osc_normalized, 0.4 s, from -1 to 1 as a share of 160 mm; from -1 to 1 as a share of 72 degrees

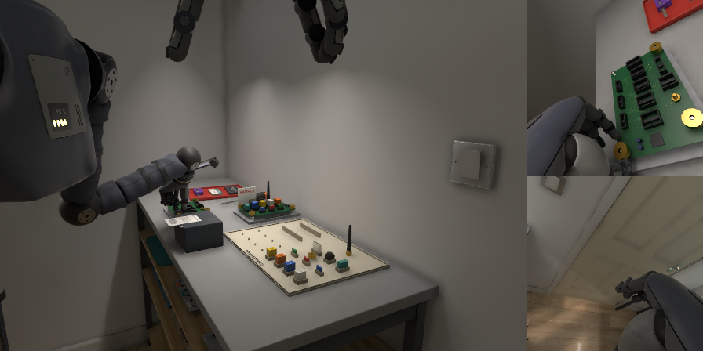R 400 -270 454, 0 0 -100, 100 0 0, 96, tips 15 -12 123, 21 106 124, 4 106 125, -13 107 122, -28 104 102. L 184 566 43, 0 0 -100, 61 -79 0, 16, tips 15 -25 125, 15 -69 125, 7 -44 74, -10 -40 66, -21 -39 59. Base. Camera 390 -574 414, 6 97 -21, 100 -6 0

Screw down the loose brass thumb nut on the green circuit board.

[0.000, 0.000, 0.000, 0.000, 0.000, 0.000, -1.00, 0.000, 0.000, 0.000, 0.000, 0.000, 0.000, 0.000, 0.000, 0.000, 0.000, 0.000, 0.000, 0.000, 0.000, 0.000, 0.000, 0.000, 0.000, 0.000, 0.000, 0.000, 1.00, 0.003, -0.058, -0.010, 0.009, 0.051, -0.012, 0.000, 0.000, -0.014, 0.000, 0.001, -0.013, -0.001, 0.000, -0.013, 0.000, 0.000, 0.000]
